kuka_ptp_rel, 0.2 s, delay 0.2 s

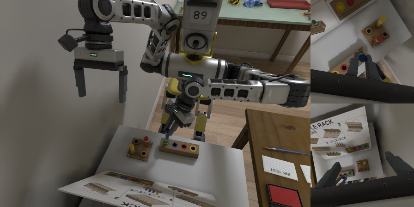R joints 159 -23 140 66 -135 -86 -24, 501 -209 384, 43 5 -90, 4 -100 -3, 110. L joints 119 21 -96 111 -81 67 -134, 399 -37 140, 30 -31 -90, -70 -71 0, 17. Torso joints 235. Base. Camera 769 26 689, -66 -21 -72, -28 96 -2

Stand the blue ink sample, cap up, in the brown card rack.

R: PTP_REL {A1 -0.01, A2 -0.06, A3 0.01, A4 -0.06, A5 0.00, A6 -0.03, A7 0.07}
L: PTP_REL {A1 -0.92, A2 0.55, A3 -1.97, A4 1.50, A5 -2.35, A6 -1.85, A7 1.05}
L: GRIP(12.7)
